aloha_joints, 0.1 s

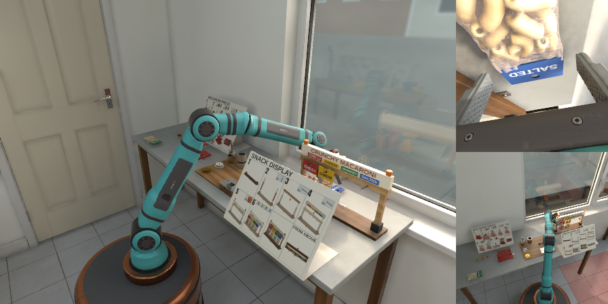R joints 4 26 83 -37 62 84, 934 -184 26, 17 -55 -82, 96 29 0, 98. Base. Camera 98 -1203 779, 27 87 -42, 95 -31 -2
[0.074, 0.455, 1.453, -0.647, 1.082, 1.466, 0.89, 0.000, 0.000, 0.000]

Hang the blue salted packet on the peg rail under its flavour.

[0.076, 0.459, 1.458, -0.650, 1.073, 1.472, 0.89, 0.000, 0.000, 0.000]
